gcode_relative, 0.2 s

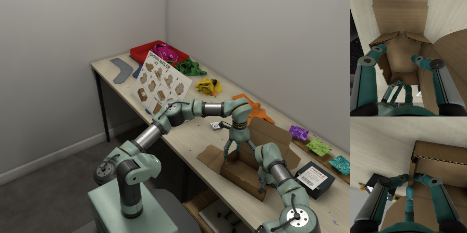R 608 -143 70, 38 -8 -92, 20 98 0, 15, tips 0 -6 145, 11 14 149, -18 14 135. L 597 47 109, 8 -13 -99, 73 68 -3, 94, tips 0 16 147, 53 -30 151, -77 -45 140. Base. Camera -149 -433 984, 48 61 -63, 80 -60 3

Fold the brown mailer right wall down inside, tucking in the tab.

T1 G91 G1 X0.0 Y0.0 Z0.0 A0.0 B0.0 C0.0 S0.5
T2 G91 G1 X0.0 Y0.0 Z0.0 A0.0 B0.0 C0.0 S88.9
T2 M100 (index) -10.8 6.0 -0.6
T2 M100 (middle) -3.4 -1.8 -2.1
